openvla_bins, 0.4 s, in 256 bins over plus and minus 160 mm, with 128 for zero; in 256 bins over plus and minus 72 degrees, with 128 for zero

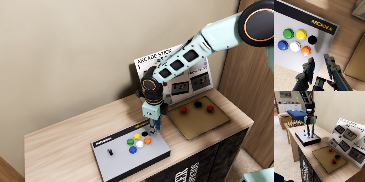R 83 165 856, 10 74 67, 47 -63 62, 30. Base. Camera 817, -10 -73 -67

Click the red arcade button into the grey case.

191 98 151 130 145 144 55 128 128 128
